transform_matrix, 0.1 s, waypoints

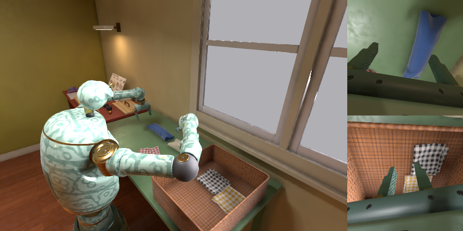R 471 -288 206, 9 -1 -100, 95 29 9, 36. L 552 369 166, 14 0 -99, 99 1 14, 103. Base. Camera -69 -872 819, 54 73 -43, 80 -60 0
right matrix: -0.292 0.952 0.092 0.471 0.956 0.293 -0.005 -0.288 -0.032 0.086 -0.996 0.206; gripper: 0.036
left matrix: -0.010 0.990 0.138 0.552 1.000 0.010 0.002 0.369 0.001 0.138 -0.990 0.166; gripper: 0.103
base: 0.000 0.000 0.000

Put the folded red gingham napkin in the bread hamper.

right matrix: -0.326 0.942 0.082 0.467 0.945 0.327 -0.002 -0.224 -0.028 0.077 -0.997 0.212; gripper: 0.039
left matrix: 0.005 0.991 0.134 0.552 1.000 -0.006 0.002 0.369 0.003 0.134 -0.991 0.166
base: 0.000 -0.001 0.000
